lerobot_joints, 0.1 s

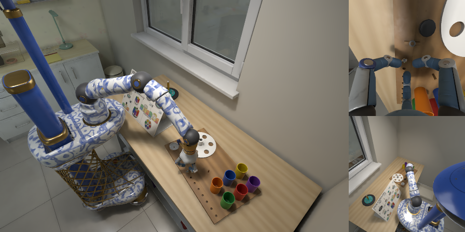R joints 50 64 -27 70 31 54 -46, 313 -520 798, 0 2 -100, 81 -59 -1, 26, tips 0 -21 133, 18 11 132, -18 11 132. Torso joints 537. Base. Camera -61 -869 1675, 45 55 -70, 78 -63 0
{"j1.pos": 49.7, "j2.pos": 63.7, "j3.pos": -26.6, "j4.pos": 69.6, "j5.pos": 30.5, "j6.pos": 54.2, "j7.pos": -45.7, "grip.pos": 18, "thumb_x.pos": 0.0, "thumb_y.pos": -20.7, "thumb_z.pos": 132.6, "index_x.pos": 18.3, "index_y.pos": 10.8, "index_z.pos": 132.1, "middle_x.pos": -18.0, "middle_y.pos": 10.7, "middle_z.pos": 132.2, "t1.pos": 536.9, "forward.pos": 0.0, "left.pos": 0.0, "turn_left.pos": 0.0}

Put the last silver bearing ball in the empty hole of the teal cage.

{"j1.pos": 50.8, "j2.pos": 65.2, "j3.pos": -26.5, "j4.pos": 69.0, "j5.pos": 31.6, "j6.pos": 52.7, "j7.pos": -44.4, "grip.pos": 18, "thumb_x.pos": 0.0, "thumb_y.pos": -20.8, "thumb_z.pos": 132.6, "index_x.pos": 18.3, "index_y.pos": 10.9, "index_z.pos": 132.0, "middle_x.pos": -18.1, "middle_y.pos": 10.6, "middle_z.pos": 132.2, "t1.pos": 536.9, "forward.pos": 0.0, "left.pos": 0.1, "turn_left.pos": 0.0}
